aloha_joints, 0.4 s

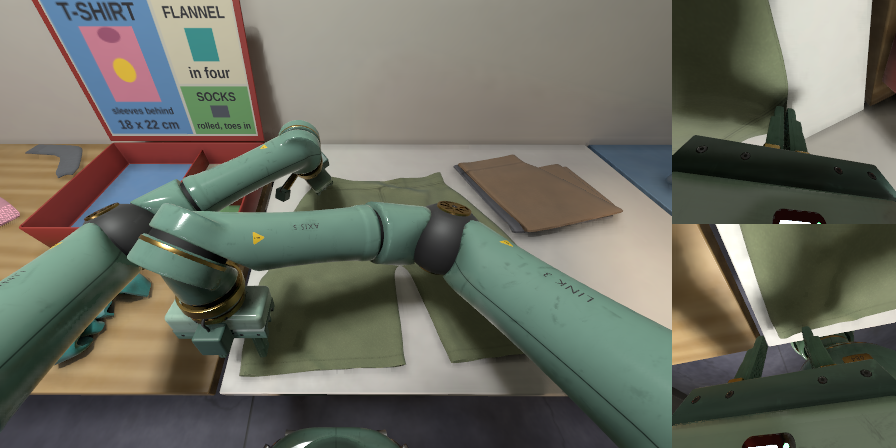R joints 85 -14 -83 96 -140 124 65, 297 140 52, -20 0 -98, 1 -100 0, 50. L joints 82 13 -70 73 66 -89 31, 705 55 31, 54 -6 -84, 67 64 39, 4. Torso joints 199. Base. Head 0 50. Camera 208 0 447, 64 0 -76, 0 -100 0
[1.438, 0.226, -1.223, 1.268, 1.144, -1.548, 0.541, 0.03, 1.486, -0.246, -1.448, 1.670, -2.452, 2.170, 1.131, 0.45, 0.199, 0.000, 0.000, 0.000, 0.000, 0.870]

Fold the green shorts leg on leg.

[1.438, 0.226, -1.223, 1.268, 1.142, -1.548, 0.542, 0.05, 1.479, -0.258, -1.471, 1.633, -2.452, 2.159, 1.118, 0.45, 0.199, 0.000, 0.000, 0.000, 0.000, 0.870]
